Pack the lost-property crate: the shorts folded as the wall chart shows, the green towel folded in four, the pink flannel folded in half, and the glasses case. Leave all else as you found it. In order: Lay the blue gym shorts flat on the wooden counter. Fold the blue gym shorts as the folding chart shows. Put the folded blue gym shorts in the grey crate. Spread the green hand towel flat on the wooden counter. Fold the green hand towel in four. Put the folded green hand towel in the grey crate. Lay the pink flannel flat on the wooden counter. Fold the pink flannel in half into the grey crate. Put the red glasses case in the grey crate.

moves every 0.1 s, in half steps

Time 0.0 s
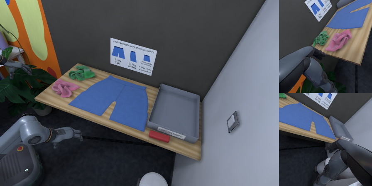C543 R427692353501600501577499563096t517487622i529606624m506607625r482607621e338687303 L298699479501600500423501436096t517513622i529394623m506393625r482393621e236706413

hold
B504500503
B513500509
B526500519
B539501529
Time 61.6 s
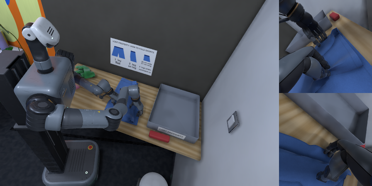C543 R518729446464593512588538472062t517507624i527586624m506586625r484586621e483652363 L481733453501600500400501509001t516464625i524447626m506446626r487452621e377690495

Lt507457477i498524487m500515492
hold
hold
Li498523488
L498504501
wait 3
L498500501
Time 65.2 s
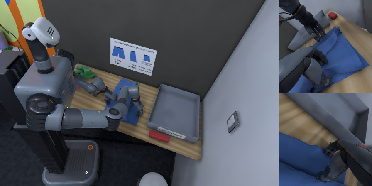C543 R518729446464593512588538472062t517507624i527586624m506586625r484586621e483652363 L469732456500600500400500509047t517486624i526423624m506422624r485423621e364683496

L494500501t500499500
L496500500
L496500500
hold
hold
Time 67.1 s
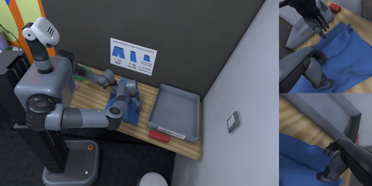C543 R515720447468594510590534471063t517507624i527586624m506586625r484586621e484649362 L479723468482598506402481512063t517493623i527414624m506414624r484414621e383685505

R468494509 L531484561502502508500
R465496511 L531486561503502510500
R465498511 L529490562503502510500
R463500512e500494507 L527494561502504508500
R461500513e499496505 L525498557500506507500
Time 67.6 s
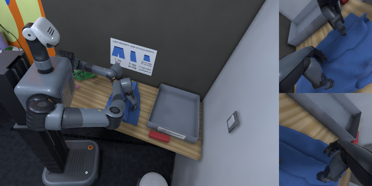C543 R505720450468594510590534471063t517507624i527586624m506586625r484586621e484649363 L487721485474596508405473514063t517493623i527414624m506414624r484414621e391681510

R457502514e496504509 L525500557500508507500
R453506514e494508510 L525502557500508507500
R449508516e494508513 L523502558499508505500
R446510518e493508516 L522504557499510505500
R446510518 L519506552500510504500
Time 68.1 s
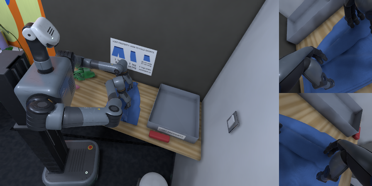C543 R492722454468594510589534471063t517507624i527586624m506586625r484586621e483650366 L493722500469595510408467522063t517493623i527414624m506414624r484414621e398677514

R451510515 L518506545499508503500
R460508512 L513506534499504503500
R474506506 L507506524499504503500
R486504504
L502500503
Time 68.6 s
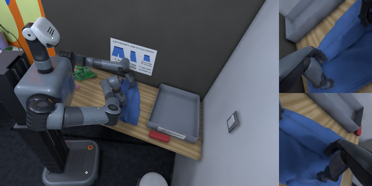C543 R484723457468594510589534471063t517507624i527586624m506586625r484586621e481652369 L495723507467594510410466526063t517493623i527414624m506414624r484414621e402676515

hold
hold
R500502500 L499502498
R498504501 L499506498
R496508500 L501510497
R494512501 L502512499
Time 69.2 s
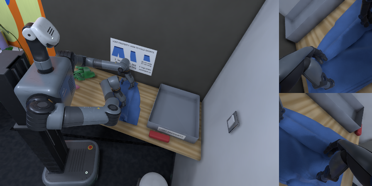C543 R483724457467594510589534471063t517507624i527586624m506586625r484586621e481653369 L495724507467594511410466526063t517493623i527414624m506414624r484414621e402676515

R494514501 L503514498
R492514502 L503516498
R492514502 L502516499502498499500
R494512501 L502514499
R496510500 L502510499
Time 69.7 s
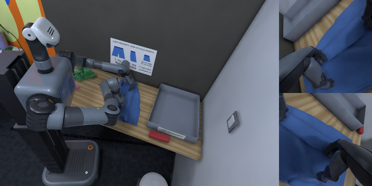C543 R482728458467594510589534471063t517507624i527586624m506586625r484586621e480655370 L496729507468594511409466525063t517493623i527414624m506414624r484414621e402677514

R496506500 L502506499
L500504500
Ri500500501
Ri500499501
hold
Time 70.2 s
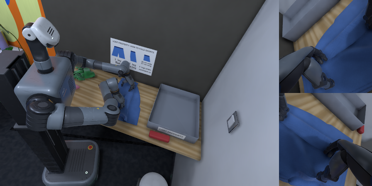C543 R481729458468594510589534471063t517507624i527586625m506586625r484586621e480655371 L496730507468594511409466525063t517493623i527414624m506414624r484414621e402678514

hold
R500502500
hold
R500500500 L500502500
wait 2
R500502500
L499502498
Ri500500499
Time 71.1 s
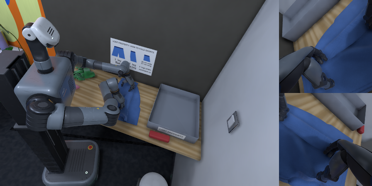C543 R481729458468594510589534471062t517507624i527586625m506586625r484586621e479655371 L496730507468594511409466525063t517493623i527414624m506414624r484414621e402678514

L498502501
hold
Li500500501
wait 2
Ri500500501 L500502500
R500500500
R503500498 L502500499
R508502498 L503500498
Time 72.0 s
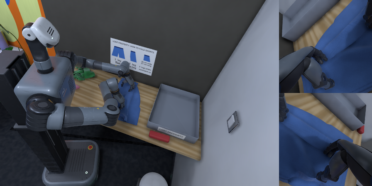C543 R481729458468594510589534471062t517507624i527586625m506586625r484586621e480655370 L496730507468594511409466525063t517493623i527414625m506414624r484414621e402678514

R511502496 L508502498i500500499
R516502495 L511502496
R521504492i500502500 L513502495
R523506491 L513504495i500498500
R523506491 L516504495
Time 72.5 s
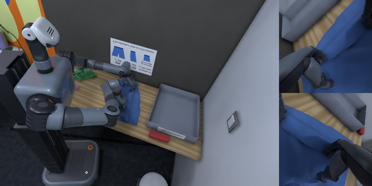C543 R486729456468594510590534471061t517507624i527584625m506585625r484586621e480655369 L498731506468594511409466525062t517493623i527416624m506414624r484414621e405678513

R524506493i500504500m500501500 L516502495i500497500
R525508492i500505499 L516504495
R525508492m500502500 L516504495
R527508491i501507499 L516506495i500496500m500499501
R527508491m500503500 L514506496
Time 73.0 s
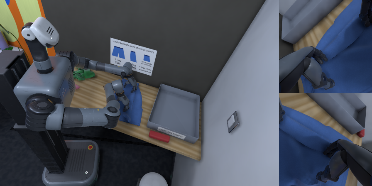C543 R491730455468594510590534471060t517507624i527583624m506584624r484586621e481655367 L502731505468594511409466525062t517493623i527416624m506414624r484414621e409679512

R524508490i501508500 L516506495
R524510490m500504501 L516506495i500495500
R527510491i501509501 L516506495m500498500
R529510490m500504501 L516506495
R529510490i501510500 L518508494i501495500
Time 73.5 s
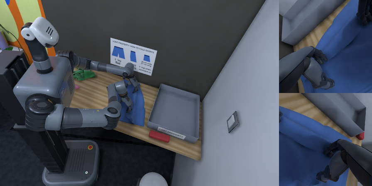C543 R497730453468594510590533471060t517507624i527583625m506585624r484586621e481655366 L506731503468594511409467525062t517493623i527415624m506415625r484414621e412679511

R529512490m500504501 L519508496m500497500
R529512490i501511499 L519508496i501494500
R526510489i501512499m500505501 L517508497
R526510489i501512499 L516508495
R529512490 L516508495
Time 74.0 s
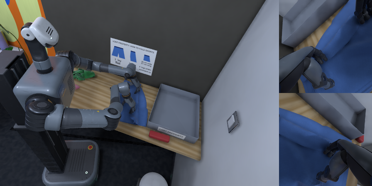C543 R504730451469594510590533471062t517507624i527585625m506586625r484586621e482654365 L510731502469594511409467525062t517493623i527414625m506414625r484414621e416680510

R529512490i501511500 L516508495
R529512490 L519508496
R531512489 L519508496i501494500
R528512488 L517508497
R526512489i501510499 L516508495
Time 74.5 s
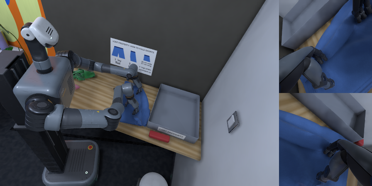C543 R510729449469594511590533472063t517507624i527586625m506587625r484586621e482654364 L514731501469594511409467525063t517493623i527413625m506413625r484414621e420680509

R523512489 L514510496
R518512492i501510498m500503500 L511508498i500496500
R515510494 L507508500
L505508501m500499500
R507510496
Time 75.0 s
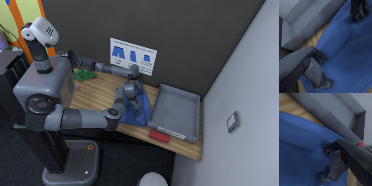C543 R514729447469594510590533472064t517507624i527588624m506587625r484586621e482654363 L516731500469594511409467525063t517493623i527413625m506413625r484414621e422680508

Rm500502500
Ri501507500
Li500497500
R502510496m500501501
R499510498i501507500 L499508503
R496510500i501506500 L498508504
R489510502 L494508506
R483510503 L490508506i500498500m500499500
